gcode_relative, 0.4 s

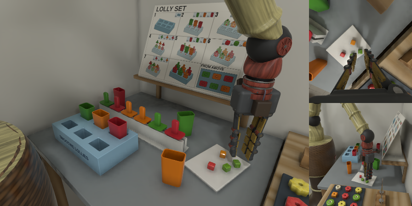R 543 -400 70, 0 0 -100, 56 -83 0, 27. Camera 74 -431 394, 75 51 -42, 57 -82 1

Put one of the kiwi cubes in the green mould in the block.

G91 G1 X0.8 Y1.2 Z-2.5
